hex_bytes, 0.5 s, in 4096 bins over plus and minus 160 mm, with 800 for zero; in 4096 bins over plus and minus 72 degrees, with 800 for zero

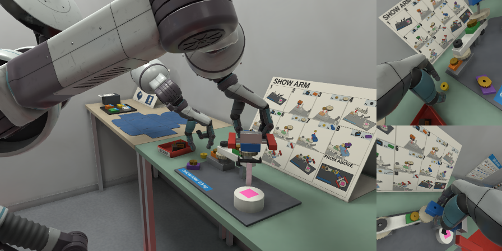R 186 289 868, -2 100 -4, 99 1 -16, 29, tips 22 33 153, 31 83 154, 5 83 154. L 43 413 1118, 3 100 0, -99 3 -10, 24, tips 21 -27 153, 22 -90 154, 9 -54 93. Base. Camera 458, -1 28 96, 100 2 0

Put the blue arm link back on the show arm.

7FC7FE892800800800E08800800800800800800800800800800800800800800800CB0800800800800800800800800800800800800
